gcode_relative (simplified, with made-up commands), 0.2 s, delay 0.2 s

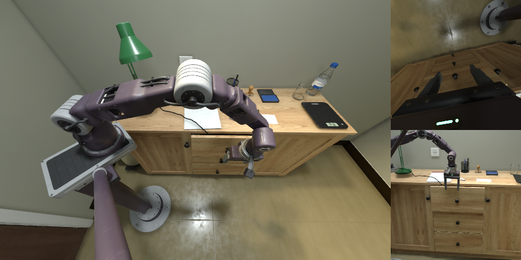R 471 -348 828, 13 19 -97, -71 70 4, 80. Camera 162 -406 1380, 43 44 -79, 72 -70 0

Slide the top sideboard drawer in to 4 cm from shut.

M2
